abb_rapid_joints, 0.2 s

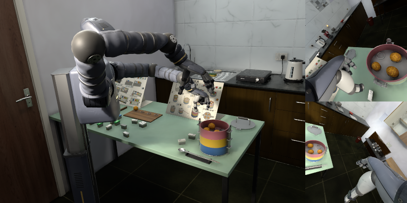R joints -6 130 26 121 105 -56 50, 463 -270 464, 0 0 -100, 100 0 0, 96, tips 15 -12 123, 21 106 124, 4 106 125, -13 107 122, -28 104 102. L joints 77 37 -84 102 44 -81 77, 597 140 217, 0 0 -100, -98 -18 0, 34, tips 15 -13 125, 15 -81 126, 7 -43 74, -10 -40 66, -22 -39 59. Torso joints 769. Base. Camera 246 -1203 764, 5 94 -33, 100 -7 -7
T_ROB_R: MoveAbsJ [-6.1,130.2,25.7,121.1,104.9,-55.7,50.1], vmax, fine, tool0;
T_ROB_R: g_MoveTo 96.0;
T_ROB_R: Set_thumb [15.0,-12.0,123.1];
T_ROB_R: Set_index [21.1,105.7,124.2];
T_ROB_R: Set_middle [4.0,106.3,125.3];
T_ROB_R: Set_ring [-12.5,106.7,121.6];
T_ROB_R: Set_little [-28.1,104.4,102.2];
T_ROB_L: MoveAbsJ [77.5,36.9,-84.0,101.9,43.8,-81.2,77.3], vmax, fine, tool0;
T_ROB_L: g_MoveTo 34.4;
T_ROB_L: Set_thumb [15.0,-12.7,124.9];
T_ROB_L: Set_index [14.7,-80.9,125.9];
T_ROB_L: Set_middle [6.6,-43.3,73.6];
T_ROB_L: Set_ring [-9.6,-40.3,66.1];
T_ROB_L: Set_little [-21.6,-39.2,59.5];
Set_torso [769.4];
Set_base [0.0,0.0,0.0];

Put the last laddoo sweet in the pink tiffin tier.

T_ROB_R: MoveAbsJ [-6.0,130.1,25.7,121.1,104.8,-55.7,50.0], vmax, fine, tool0;
T_ROB_L: MoveAbsJ [75.8,43.5,-84.9,109.0,41.7,-85.4,85.8], vmax, fine, tool0;
T_ROB_L: g_MoveTo 34.7;
T_ROB_L: Set_thumb [15.1,-12.4,124.8];
T_ROB_L: Set_index [14.7,-81.1,125.9];
T_ROB_L: Set_middle [6.6,-43.3,73.8];
T_ROB_L: Set_ring [-9.7,-40.3,66.2];
T_ROB_L: Set_little [-21.4,-39.3,59.5];
